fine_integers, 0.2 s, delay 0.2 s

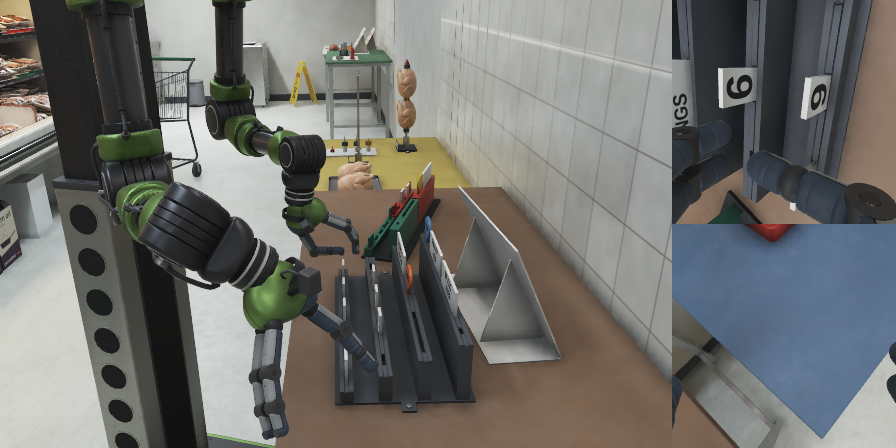R 493 -502 213, 51 -27 -81, -46 -89 0, 126, tips 0 -75 146, 12 74 147, -12 74 147. L 341 71 104, 53 16 -83, -80 -23 -55, 12, tips 0 -12 133, 12 -41 147, -12 -41 146. Base. Camera 666 -1011 622, -27 89 -37, 96 28 -2
49297,-50226,21323,27765,-6805,8857,12610,0,-7485,14559,1152,7363,14674,-1151,7363,14674,34082,7124,10351,-21005,15814,-4681,1225,0,-1182,13261,1152,-4106,14658,-1151,-4127,14642,0,0,0

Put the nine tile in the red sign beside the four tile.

49273,-50269,21310,27768,-6800,8859,12610,0,-7483,14560,1151,7360,14675,-1152,7360,14675,33961,3763,7786,-21049,15687,-4815,1193,0,-1190,13263,1151,-4115,14651,-1152,-4136,14634,-7,-13,-2
